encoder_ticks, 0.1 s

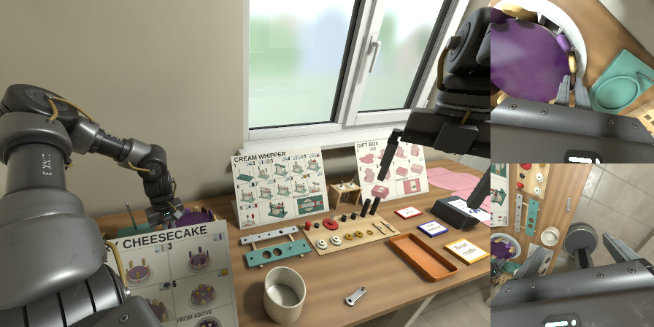R joints 150 -13 -144 73 -28 74 -170, 527 1 1168, 0 0 -100, 0 -100 0, 110. L joints -19 115 -16 116 -48 7 14, 325 573 819, 0 0 -100, -97 26 0, 11. Torso joints 634. Base. Camera 120 59 1358, 67 57 -47, 64 -77 0
3760,1899,411,2878,1724,2889,114,110,1837,3357,1867,3371,1498,2127,2211,11,634,0,0,2048

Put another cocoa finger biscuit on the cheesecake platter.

3760,1899,411,2878,1724,2889,114,110,1839,3357,1866,3370,1498,2128,2211,22,634,0,0,2048
